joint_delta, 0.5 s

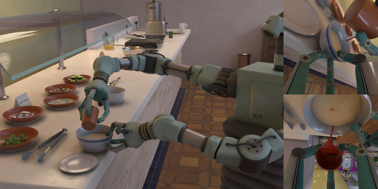R joints -41 100 48 91 -74 57 68, 552 -468 138, 68 41 -61, -26 91 33, 48, tips 0 -32 146, 29 16 146, -27 16 146. L joints 70 -21 -71 62 -131 43 -11, 501 -415 41, 22 -88 -41, 10 -40 91, 21, tips 0 26 147, 18 -10 145, -8 -6 146. Torso joints 350. Camera 1209 432 557, -68 -67 -30, -69 72 -2

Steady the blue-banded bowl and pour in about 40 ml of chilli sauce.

R478457518510582436453485t500510497i487493495m513492495 L498502501503498498501496t500496499i500501500m500502500
